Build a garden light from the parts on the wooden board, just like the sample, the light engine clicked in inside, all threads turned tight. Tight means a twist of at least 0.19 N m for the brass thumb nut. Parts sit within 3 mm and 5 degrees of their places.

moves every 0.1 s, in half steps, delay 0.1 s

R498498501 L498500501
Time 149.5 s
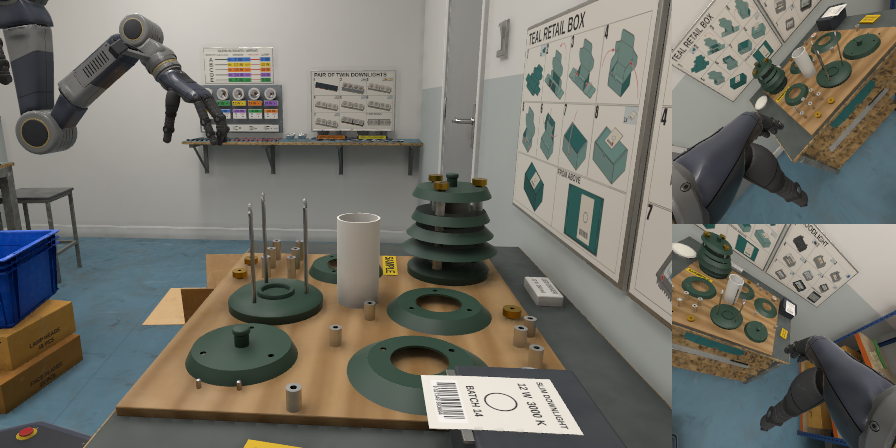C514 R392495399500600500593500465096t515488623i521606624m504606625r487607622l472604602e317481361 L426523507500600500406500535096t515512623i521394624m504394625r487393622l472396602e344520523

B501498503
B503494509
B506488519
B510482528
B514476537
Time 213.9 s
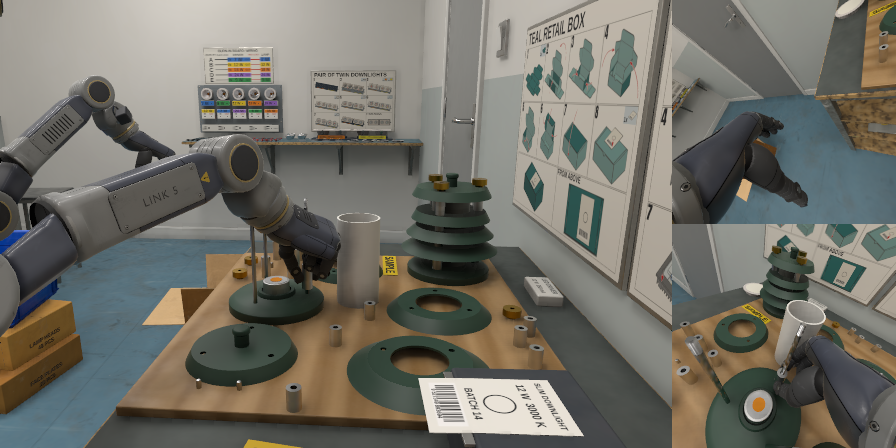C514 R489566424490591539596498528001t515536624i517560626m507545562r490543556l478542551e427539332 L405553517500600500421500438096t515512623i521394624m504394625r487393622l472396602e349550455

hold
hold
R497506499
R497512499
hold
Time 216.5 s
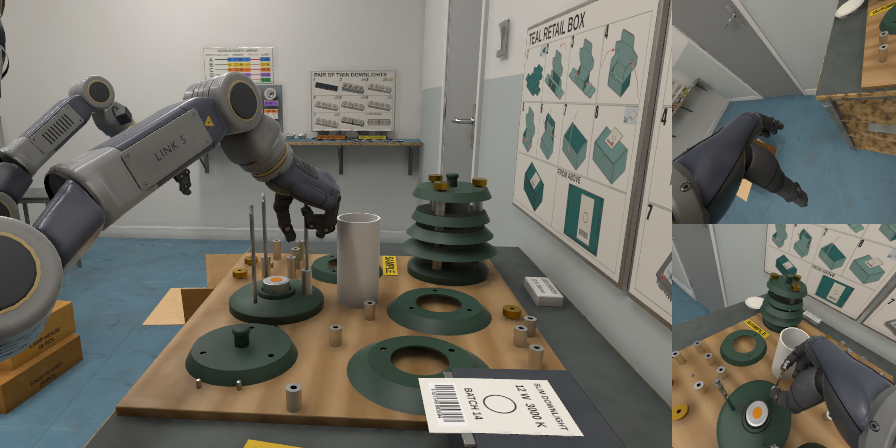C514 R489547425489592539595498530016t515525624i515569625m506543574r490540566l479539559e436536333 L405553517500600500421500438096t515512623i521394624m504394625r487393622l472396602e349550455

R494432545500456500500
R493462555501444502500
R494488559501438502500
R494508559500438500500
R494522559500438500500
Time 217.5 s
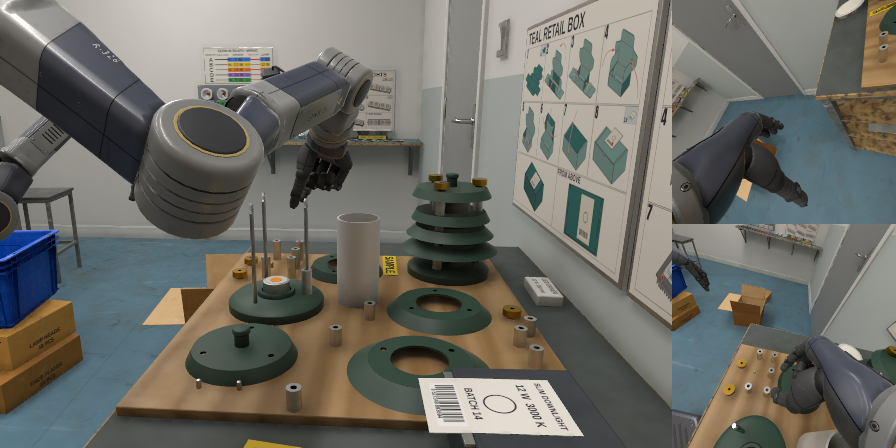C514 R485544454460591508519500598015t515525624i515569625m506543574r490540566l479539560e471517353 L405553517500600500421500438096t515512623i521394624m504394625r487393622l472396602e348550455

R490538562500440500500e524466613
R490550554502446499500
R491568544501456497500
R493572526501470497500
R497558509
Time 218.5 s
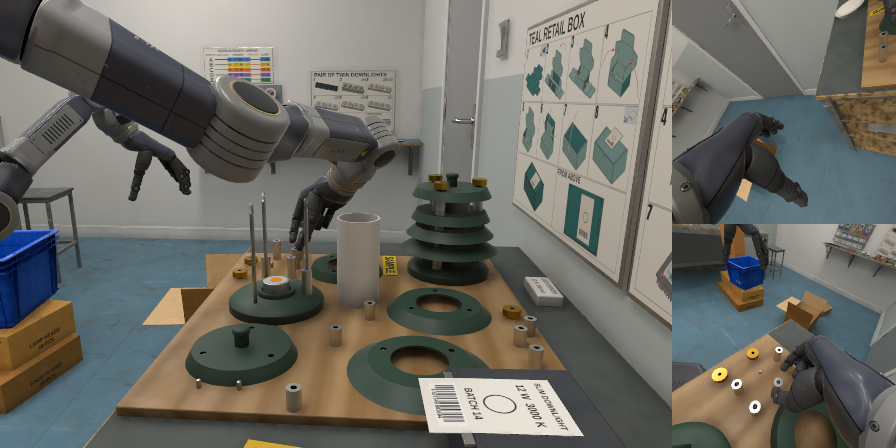C514 R483566469461591486467500594015t515525624i515569625m506543574r490540566l479539560e472511389 L405553517500600500421500438096t515512623i521394624m504394625r487393622l472396602e348550455

hold
hold
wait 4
R498510497502500499500
R496522498
R496524498
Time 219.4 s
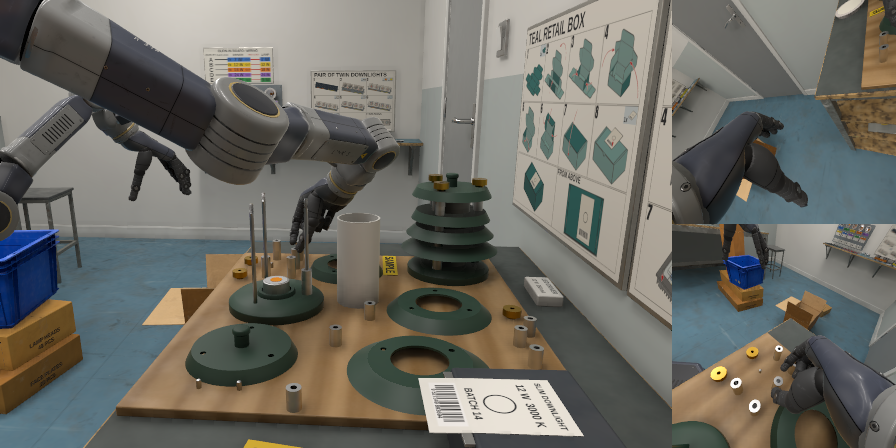C514 R483567469462591487467500594015t515525624i515569625m506543574r490540566l479539560e472511388 L405553517500600500421500438096t515512623i521394624m504394625r487393622l472396602e348550455

R497518499
R499510498
R497504499
hold
hold
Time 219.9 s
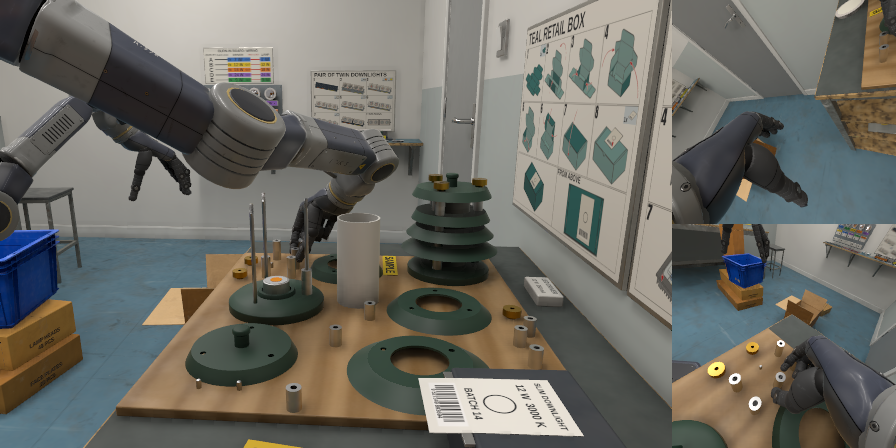C514 R483571469461591487467500594015t515525624i515569625m506543574r490540566l479539560e471513389 L405553517500600500421500438096t515512623i521394624m504394625r487393622l472396602e348550455

hold
R497498499
R497498502
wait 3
Rt500504500i500497500
hold
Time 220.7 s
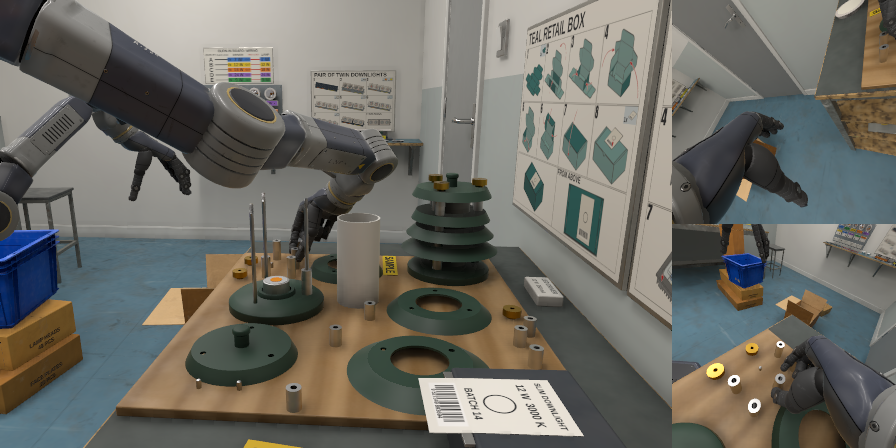C514 R482571469462591487467500594015t515526624i515569625m506543574r490540566l479539560e471512390 L405553517500600500421500438096t515512623i521394624m504394625r487393622l472396602e348550455

Rt500504500
Rt500504500i500497500
Ri500497500
Rt500503500i500497500
Rt500503500i500497500
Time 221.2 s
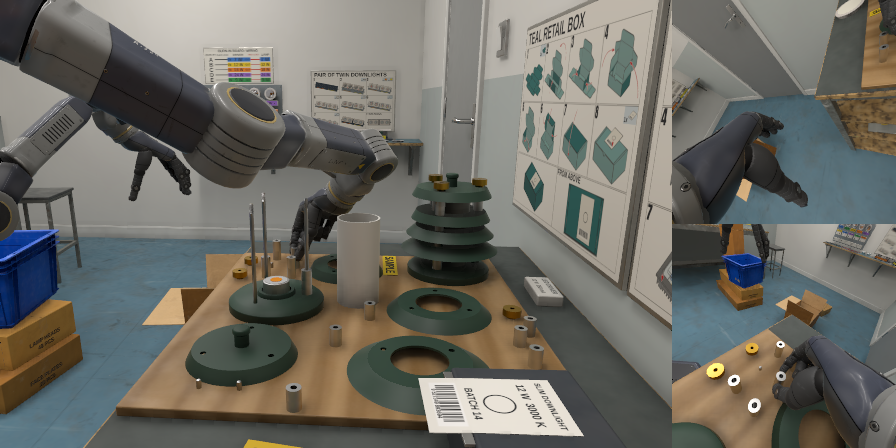C514 R482571469462591487467500594007t515532624i516565625m506543574r490540566l479539560e471512390 L405553517500600500421500438096t515512623i521394624m504394625r487393622l472396602e348550455

Rt500504500i500497500
Rt500499500i500497500
Ri500496500
Ri500496500
Ri500496500
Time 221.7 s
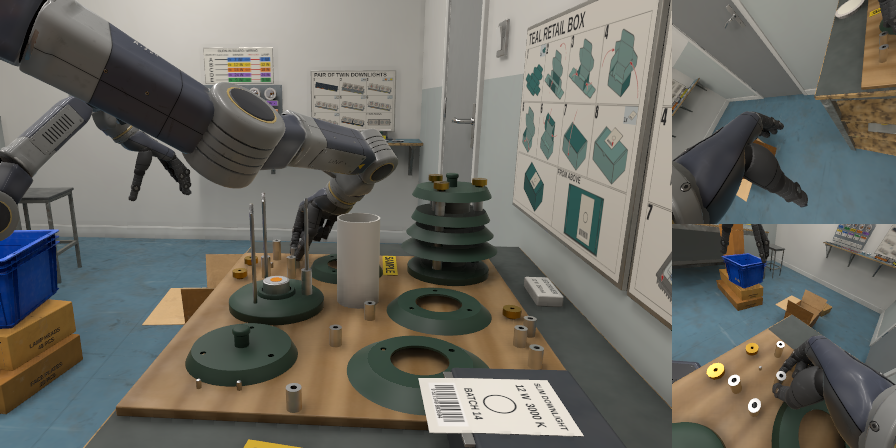C514 R482571469462591487467500594005t515532624i516561625m506543574r490540566l479539560e471512390 L405553517500600500421500438096t515512623i521394624m504394625r487393622l472396602e348550455

Ri500496500
Rt500505499i500497499
Rt501510498i501494498m500500497r500500498l500500498
Rt501513496i501491496r500500497
R496486498i502491496m500500497l501500497
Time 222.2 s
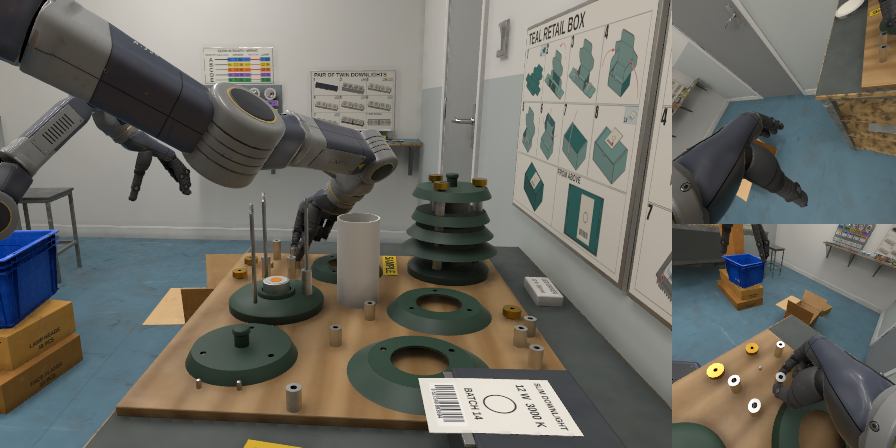C514 R482571469462591487467500594003t515533624i516558625m506543573r490540565l479539559e471512390 L405553517500600500421500438096t515512623i521394624m504394625r487393622l472396602e348550455

R496464498t501512496i502489496m500500497r500500497
R497440492499498498500t501511497m500500497r500500497l501500498e517480482
R493418483500494500500m500500497l500500498e522472476
R488410467500486500500m500500497r500500497l500500498e522474471
R485412452500480500500e520478468
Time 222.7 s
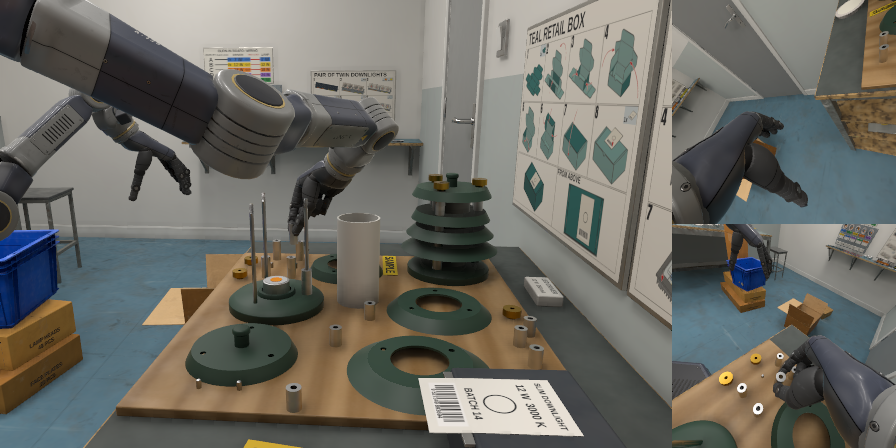C514 R481556467463592485464500593002t515533624i516558625m506544569r490540561l479540555e474509385 L405553517500600500421500438096t515512623i521394624m504394625r487393622l472396602e348550455

R480416441500476500500t502512497m500500497r500501497l500501498e517480467
R479420435501472502500e515478468
R478422433499470503500m500500497l500501498e515474471
R478422433498470501500r499501498l500501498
R478428433498472501500
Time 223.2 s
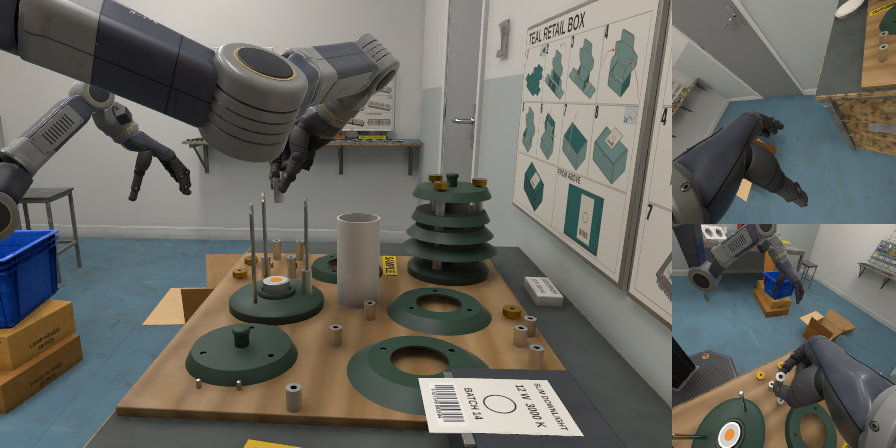C514 R477534450468592477442500582002t515533624i516558625m506544565r491541557l479541552e479503375 L405553517500600500421500438096t515512623i521394624m504394625r487393622l472396602e348550455

R478438433498472501500m500501498r499501499l500501499e511470469
R482466447499476503500e512464471
R491506472e508474480
R497524492e503490491
R499514498
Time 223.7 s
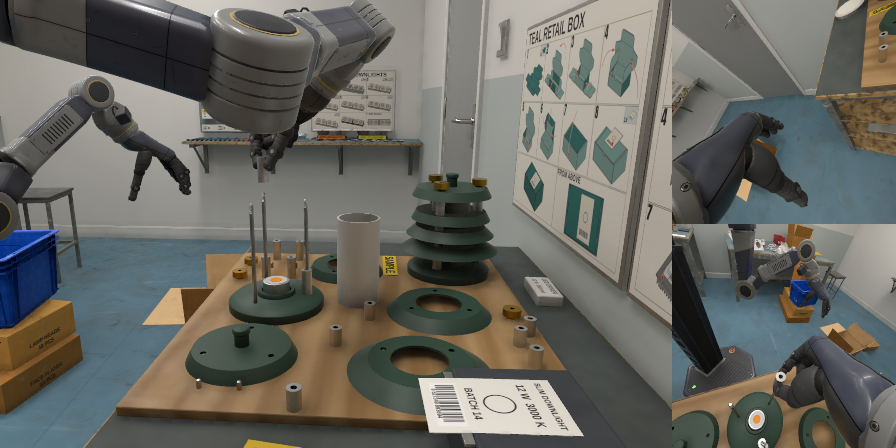C514 R473526437472591471428500570003t515533624i516558625m506545562r490542556l478542551e482496367 L405553517500600500421500438096t515512623i521394624m504394625r487393622l472396602e348550455

R498504501500500500500
hold
hold
hold
R497504499
R497508499
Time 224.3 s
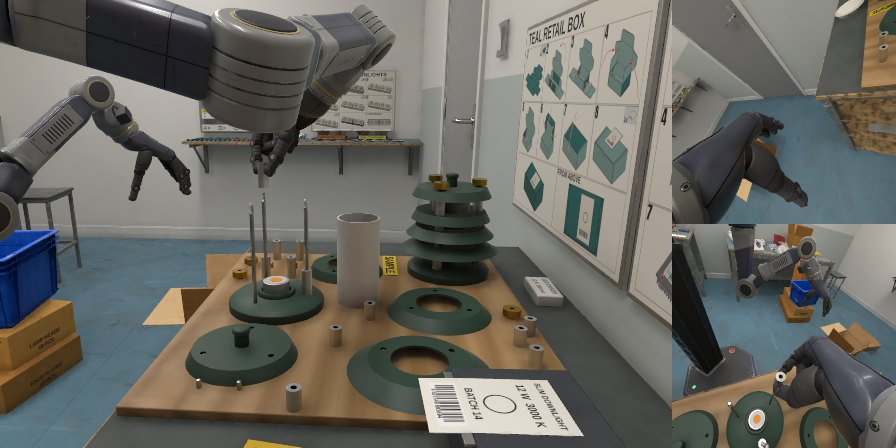C514 R473527437472591471428500570003t515533624i516558625m506545562r490542556l478542551e482496366 L405553517500600500421500438096t515512623i521394624m504394625r487393622l472396602e349550455

R497508499
R497506499
R497508499
R497510499
R499510498
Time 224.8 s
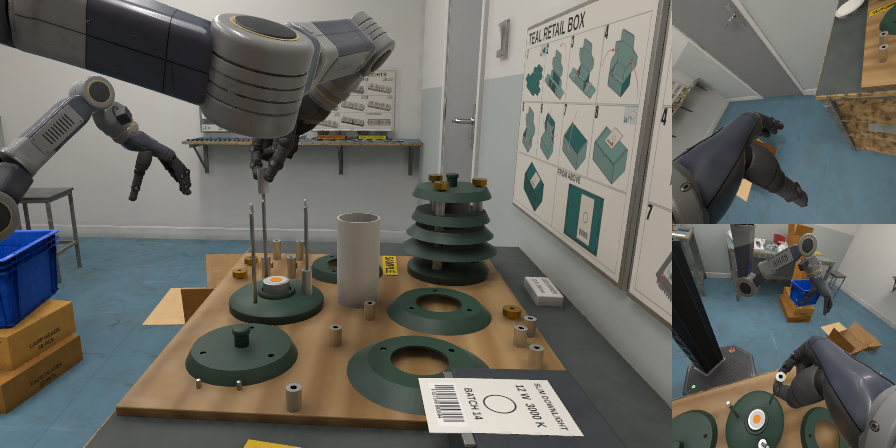C514 R473530437472591471428500570003t515533624i516558625m506545562r490542556l478542551e481497366 L405553517500600500421500438096t515512623i521394624m504394625r487393622l472396602e349550455

R499508498
R499506498
hold
hold
R497500499
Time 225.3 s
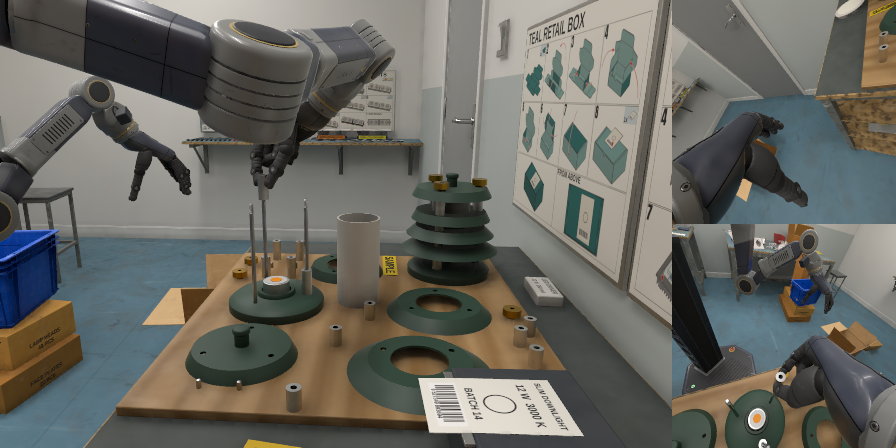C514 R473532437472591471428500570003t515533624i516558625m506545562r490542556l478542551e481498366 L405553517500600500421500438096t515512623i521394624m504394625r487393622l472396602e349550455

hold
hold
hold
R499516498t503518494i502484494m500500501r500501500
R499538498t504522492i504480492
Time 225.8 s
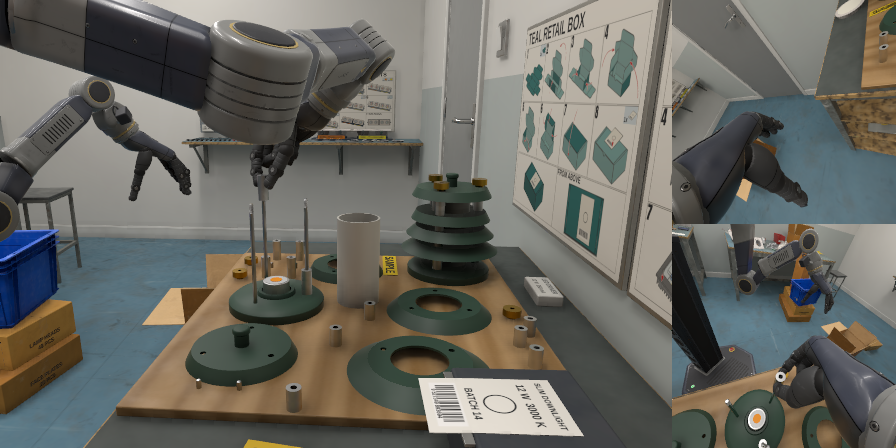C514 R473533437472591471428500569003t515533624i516558625m506545562r490542556l478542551e481499366 L405553517500600500421500438096t515512623i521394624m504394625r487393622l472396602e349550455

R499558498i504479491
R497572499e489526502
R496578498i497478490e489526502
R496578498t507520492i498478490e487528506
R498576497e487528509
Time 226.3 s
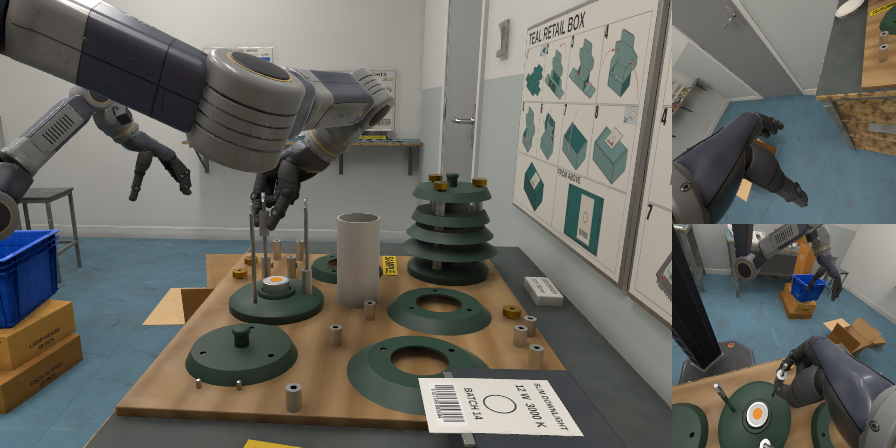C514 R473551437471591471428500570002t514535624i516558625m506545563r490543556l478542551e479505366 L405553517500600500421500438096t515512623i521394624m504394625r487393622l472396602e348550455

R499570498i504479491m500500499
R497554499
R497536499
R499518498
R499506498
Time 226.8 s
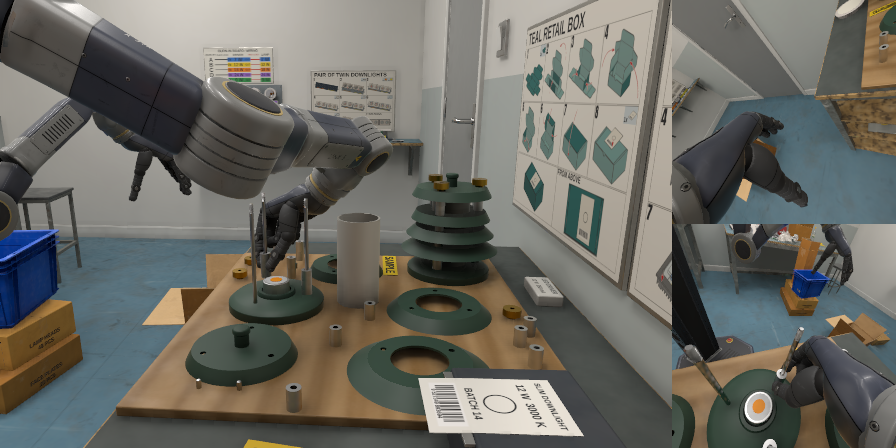C514 R473566437471591471428500570002t517534624i516558625m506545562r490543556l478542551e475511368 L405553517500600500421500438096t515512623i521394624m504394625r487393622l472396602e348550455

hold
hold
hold
R497506499t502521492
R497512499
R499510498
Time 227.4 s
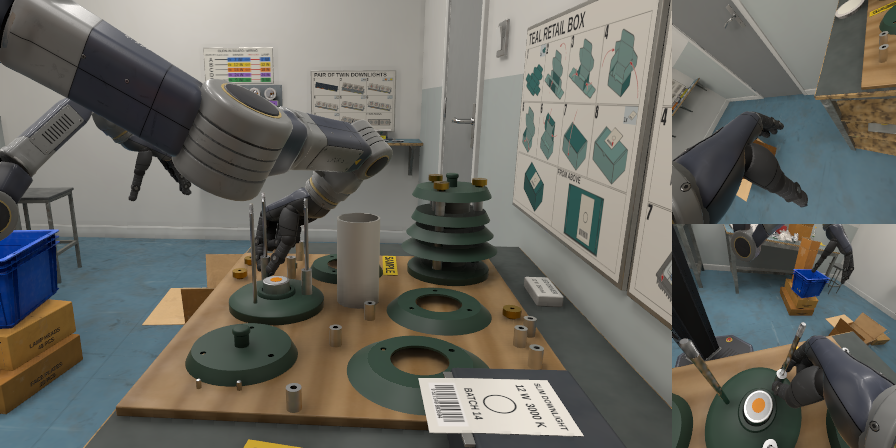C514 R473567437472591471428500570002t517534624i516558625m506545562r490543556l478542551e475512369 L405553517500600500421500438096t515512623i521394624m504394625r487393622l472396602e348550455

R499506498
hold
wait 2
Rt501511496i502489496
Rt499500500i500499500
Rt500499500i500501500
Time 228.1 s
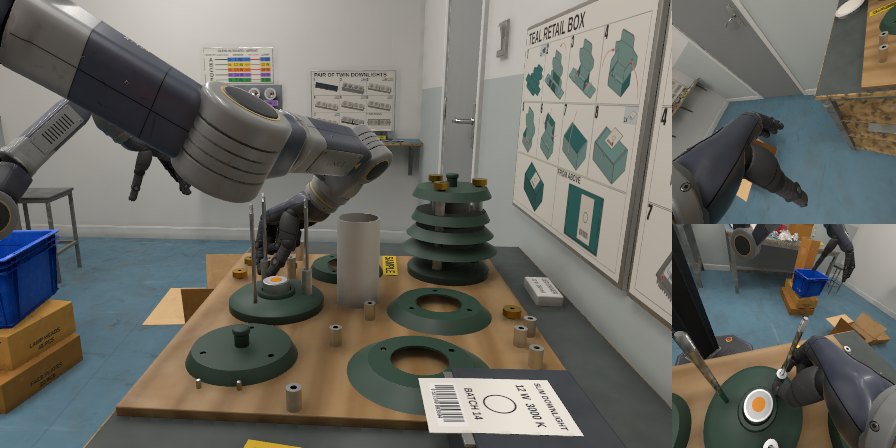C514 R473568437471591471428500570002t517534624i516558625m506545562r490543556l478542551e475512369 L405553517500600500421500438096t515512623i521394624m504394625r487393622l472396602e348550455

Rt500498500i499503500
Rt500497500i499504500
Rt500493500i499508500m500500502r500499502l500499501
Rt499494500m500499507r500499504l500500503
Rm500499505l500499504
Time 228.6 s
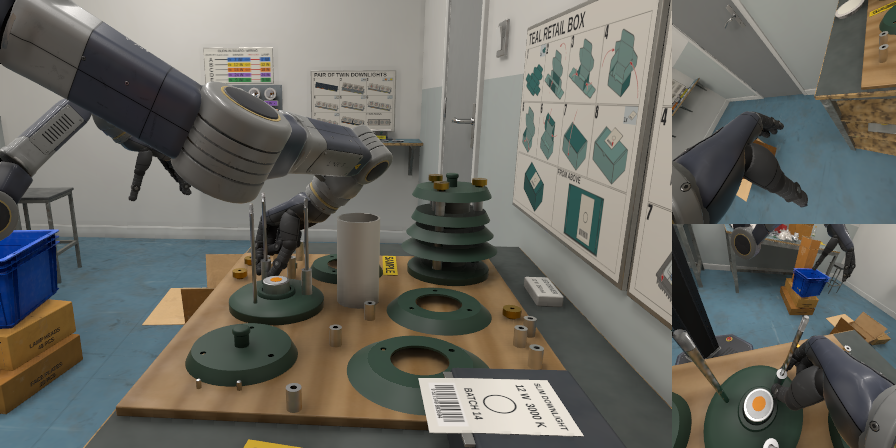C514 R473569437472591471428500570010t517529624i515564626m506545563r490542557l478542551e475513369 L405553517500600500421500438096t515512623i521394624m504394625r487393622l472396602e348550455

Rt499498500m500499507r500499507l501497504
Rt499498500m500500505r500499505l501498505
R499486498m500500505r500499505
R499466498r500500502
R497440499m500500502l500500502e513476491
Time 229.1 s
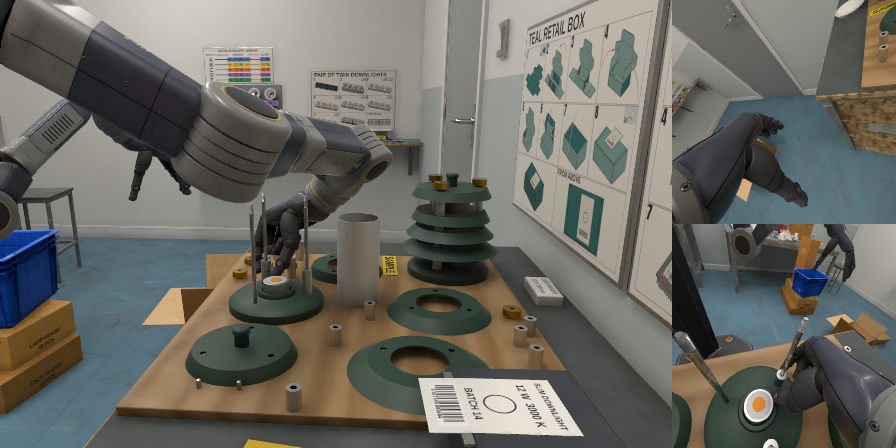C514 R473568437472591471428500569015t515526624i515569626m507543572r490540565l479539558e475512369 L405553517500600500421500438096t515512623i521394624m504394625r487393622l472396602e348550455

R497416499e518464488
R499402498
R497398499
R497398499t500501500
R497396499e517454503
